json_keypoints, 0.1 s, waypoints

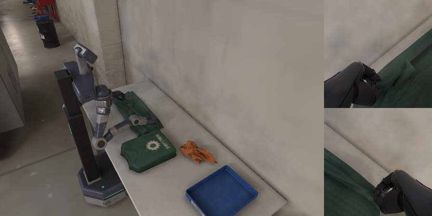R 453 -265 35, 42 0 -91, 91 0 42, 0, tips 17 50 120, 19 61 126, 4 55 124, -12 52 121, -27 54 109. L 365 218 44, 50 -4 -87, -86 8 -50, 0, tips 17 -48 121, 22 -62 126, 4 -56 124, -12 -54 122, -28 -56 110. Base. Camera -219 -1504 1231, 41 69 -59, 86 -52 -1
{"right": {"points": [402.3, -265.0, 144.2, 443.8, -264.8, 31.2, 461.9, -264.9, 39.6], "thumb": [16.6, 49.6, 119.8], "index": [19.1, 61.0, 126.0], "middle": [4.3, 54.8, 124.3], "ring": [-12.1, 51.6, 121.4], "little": [-27.2, 53.5, 109.5]}, "left": {"points": [305.2, 222.3, 147.9, 356.2, 218.3, 38.9, 373.4, 216.7, 48.8], "thumb": [17.3, -47.9, 120.9], "index": [22.3, -61.9, 125.8], "middle": [4.0, -56.1, 124.3], "ring": [-12.4, -53.6, 121.5], "little": [-27.8, -55.7, 109.5]}, "base": [0.0, 0.0, 0.000]}

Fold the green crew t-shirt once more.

{"right": {"points": [410.6, -264.5, 144.7, 450.9, -264.5, 31.2, 469.2, -264.6, 39.5], "thumb": [19.3, 70.4, 107.8], "index": [20.1, 40.4, 117.4], "middle": [4.7, 48.3, 121.2], "ring": [-12.1, 51.5, 121.4], "little": [-27.1, 53.5, 109.5]}, "left": {"points": [312.9, 223.0, 148.1, 363.2, 218.7, 38.8, 380.8, 217.0, 48.9], "thumb": [19.6, -70.9, 107.9], "index": [19.5, -41.1, 117.4], "middle": [5.0, -50.0, 121.2], "ring": [-12.4, -54.5, 121.5], "little": [-27.7, -55.6, 109.5]}, "base": [-0.9, -0.1, 0.000]}
